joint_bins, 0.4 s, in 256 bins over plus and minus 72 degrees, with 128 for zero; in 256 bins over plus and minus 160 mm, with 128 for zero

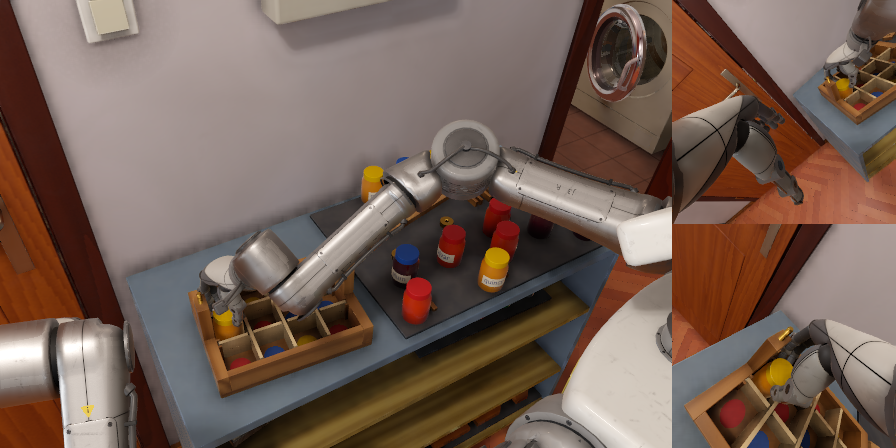R joints 104 4 -99 75 66 -65 99, 659 251 98, 1 0 -100, 100 8 1, 41, tips 14 22 134, 25 79 135, 8 80 135, -11 47 60. L joints 20 80 14 111 88 -87 7, 547 517 265, 0 0 -100, -94 34 0, 104, tips 9 10 133, 25 -112 135, 7 -113 135, -11 -113 131. Torso joints 634. Base. Camera 18 555 944, 55 -49 -68, -65 -76 2

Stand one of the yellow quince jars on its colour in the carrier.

128 128 128 128 128 128 128 149 127 105 130 128 141 130 128 139 129 128 128 128 128 128 128 128 128 128 128 255 128 128 128 128 128 128 128 128 128 128 128 128 128 128 128 128
